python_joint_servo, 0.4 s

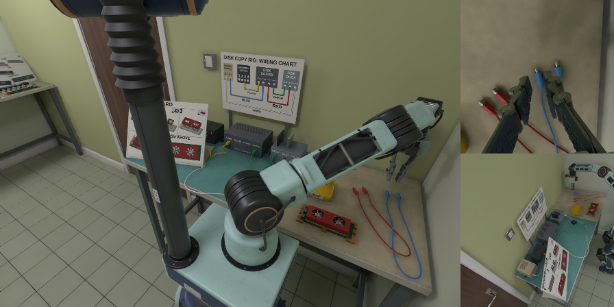R joints 43 68 43 45 -41 77 -23, 632 -322 935, 1 0 -100, 16 -99 1, 20. Torso joints 381. Base. Camera -300 -156 1527, 70 45 -56, 53 -85 -2
arm.servo_j([0.751, 1.194, 0.754, 0.780, -0.712, 1.347, -0.393])
arm.gripper.move(0.020)
torso.move(0.381)
base.move(0.000, 0.000, 0.000)

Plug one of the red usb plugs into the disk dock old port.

arm.servo_j([0.789, 1.191, 0.741, 0.883, -0.719, 1.266, -0.387])
